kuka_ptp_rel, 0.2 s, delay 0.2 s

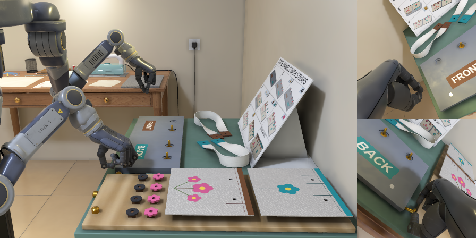R joints 62 26 -111 127 -3 -92 49, 352 -73 21, 0 0 -100, 99 12 0, 10, tips 18 29 106, 18 65 107, 7 43 74, -10 40 66, -21 39 59. L joints 94 43 -51 112 56 -96 -13, 372 441 128, 0 0 -100, -100 0 0, 0, tips 12 -39 123, 19 -48 125, 7 -44 68, -10 -42 61, -22 -40 55. Torso joints 532. Base. Camera 567 -1020 473, -5 95 -30, 100 4 -1

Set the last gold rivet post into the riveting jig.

R: PTP_REL {A1 0.33, A2 0.19, A3 -0.45, A4 0.06, A5 0.01, A6 0.14, A7 0.20}
R: GRIP(9.4)
